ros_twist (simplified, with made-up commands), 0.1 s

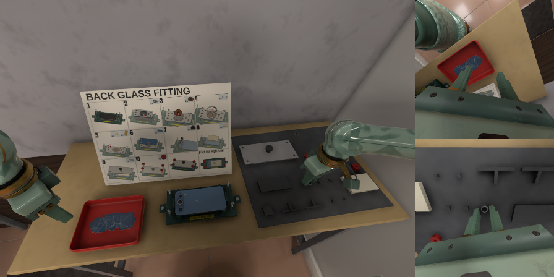R 394 -371 23, 0 1 -100, -25 97 1, 21. L 346 317 128, -1 0 -100, 71 71 -1, 56. Base. Head -7 49. Camera 153 -9 547, 66 -8 -75, -12 -99 0

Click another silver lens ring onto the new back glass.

right_twist: {linear: {x: 0.000, y: 0.000, z: 0.000}, angular: {x: 0.00, y: 0.00, z: 0.00}}
right_gripper: {position: 0.018}
left_twist: {linear: {x: 0.000, y: 0.000, z: 0.000}, angular: {x: 0.00, y: 0.00, z: 0.00}}
left_gripper: {position: 0.056}
cmd_vel: {linear: {x: 0.000, y: 0.000}, angular: {z: 0.00}}
head: {pan: 0.00, tilt: 0.00}
